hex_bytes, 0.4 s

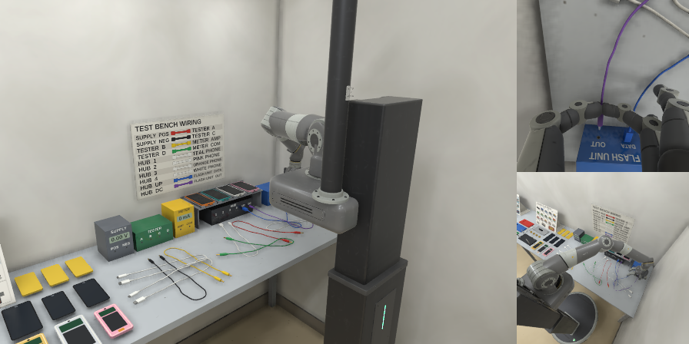R 182 677 1736, -3 100 2, -70 -1 -72, 0, tips 0 -13 158, 30 94 176, 0 7 160, -30 95 176. Base. Camera 721, 0 30 96, 100 -1 0

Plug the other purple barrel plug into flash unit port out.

7157E98678087E97E5FFF800800800800800800800800800800800800800800800
